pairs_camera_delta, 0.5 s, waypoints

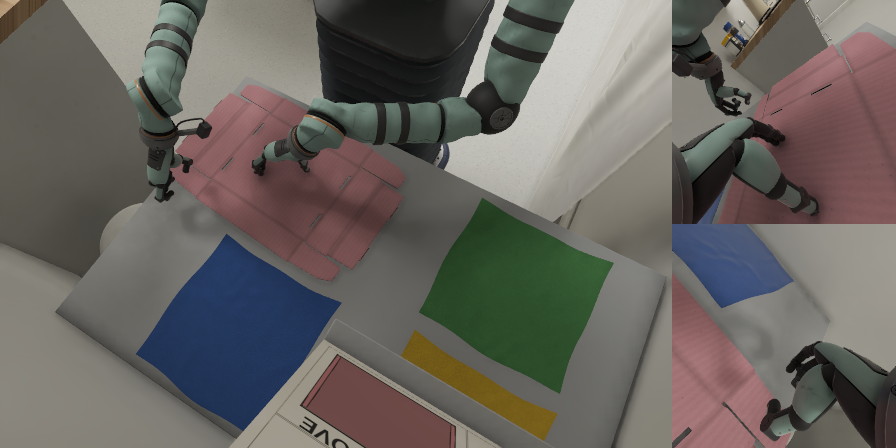R -317 -84 866, 12 22 97, -49 86 -13, 27, tips 13 12 90, 13 67 91, 5 37 62. L -109 -116 891, 2 37 93, 100 0 -2, 81, tips 13 7 104, 18 -86 105, 4 -88 105. Base. Camera 1598, -3 -36 -93

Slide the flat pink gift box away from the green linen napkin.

R: position x=-54 y=-27 z=+12 rotation rx=+3.4 ry=+1.5 rz=-0.7 grip=+2 thumb thumb_x=-1 thumb_y=-1 thumb_z=+0 index index_x=-1 index_y=+1 index_z=+0 middle middle_x=+0 middle_y=+0 middle_z=+1 | L: position x=-42 y=-22 z=+13 rotation rx=+0.2 ry=+0.5 rz=-0.1 thumb thumb_x=+0 thumb_y=+0 thumb_z=+0 middle middle_x=+1 middle_y=+1 middle_z=+1 | base forward=+0 left=+0 turn_left=+0.0
